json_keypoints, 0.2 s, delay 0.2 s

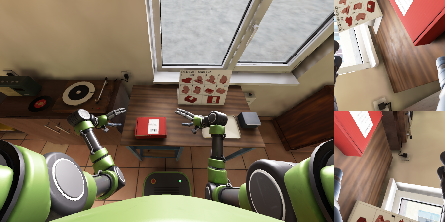R 481 -93 219, 42 84 -34, 15 31 94, 126, tips 0 -76 145, 12 74 147, -12 74 147. L 487 303 212, 49 -74 -47, -26 39 -88, 126, tips 0 75 145, 12 -74 146, -12 -73 146. Base. Head 0 58. Camera 102 1 917, 53 0 -85, 0 -100 0
{"right": {"points": [430.7, -193.9, 260.5, 469.9, -115.7, 150.5, 492.4, -70.6, 287.6], "thumb": [0.0, -75.6, 145.3], "index": [11.5, 74.4, 146.9], "middle": [-11.5, 74.4, 146.9]}, "left": {"points": [428.2, 391.4, 267.8, 467.7, 331.5, 147.0, 505.4, 274.3, 276.1], "thumb": [0.0, 75.1, 145.4], "index": [11.5, -73.6, 146.5], "middle": [-11.5, -73.3, 146.4]}, "base": [0.0, 0.0, 0.000], "head": [0.000, 1.011]}

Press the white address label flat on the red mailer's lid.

{"done": true}
